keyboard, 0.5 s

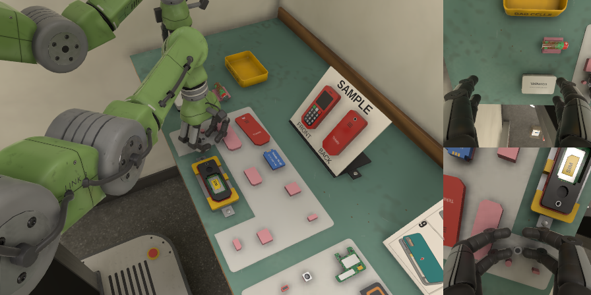R -42 601 488, 15 98 -15, -72 0 -70, 15, tips 18 -16 131, 18 15 130, -18 16 130, -18 -16 130. L -122 500 727, 0 100 0, 41 0 -91, 126, tips 18 74 147, 18 -74 147, -18 -74 147, -18 74 147. Base. Camera 605, -1 79 62, 100 1 0

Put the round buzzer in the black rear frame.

R> x12 thumb 0 6 -1 index 0 -7 0 middle 0 -7 0 ring 0 7 0
